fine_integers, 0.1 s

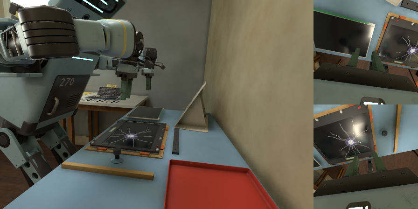R 415 -132 210, -9 0 -100, 0 -100 0, 43. L 428 284 206, 0 0 -100, 0 -100 0, 35. Base. Camera 624 -767 311, -13 97 -19, 99 14 5
41546,-13214,20967,31352,-11,-1490,4256,42796,28392,20593,-31373,-7,-64,3536,0,0,0

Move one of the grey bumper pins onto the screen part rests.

41896,-13076,16132,31342,58,-2279,976,40550,25605,16868,-31401,11,-40,2396,-21,-5,-1
